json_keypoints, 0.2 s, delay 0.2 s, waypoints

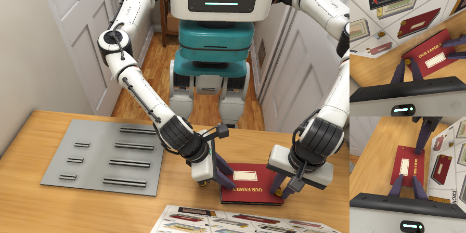R 576 44 43, -2 58 -82, 100 4 0, 34. L 605 181 41, 0 0 -100, -37 -93 0, 21. Base. Camera 902 -75 686, -65 -7 -76, -8 100 -2
{"right": {"points": [578.7, -25.4, 141.1, 549.5, 43.0, 43.1, 602.9, 45.1, 43.3]}, "left": {"points": [604.9, 181.1, 160.9, 597.2, 162.3, 40.9, 612.2, 200.1, 40.9]}, "base": [0.0, 0.0, 0.000]}

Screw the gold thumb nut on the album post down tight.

{"right": {"points": [579.0, -24.2, 140.2, 549.1, 42.4, 41.3, 602.6, 44.9, 41.2]}, "left": {"points": [605.0, 181.1, 161.0, 593.5, 151.2, 41.0, 616.7, 210.8, 41.0]}, "base": [-0.1, 0.0, 0.000]}
